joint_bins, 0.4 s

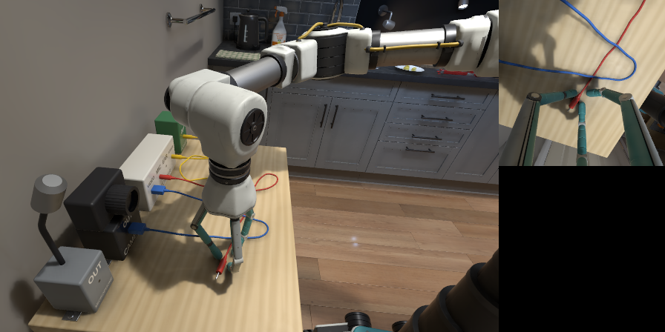R joints 81 17 -88 79 -100 87 65, 540 38 13, 0 -1 -100, -100 5 0, 22, tips 0 -17 199, 14 9 199, -15 9 200. Torso joints 364. Camera 481 338 445, 9 -81 -58, -99 -15 6

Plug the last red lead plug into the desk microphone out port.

128 129 128 127 129 127 112 31 128 128 128 128 128 128 128 128 128 128
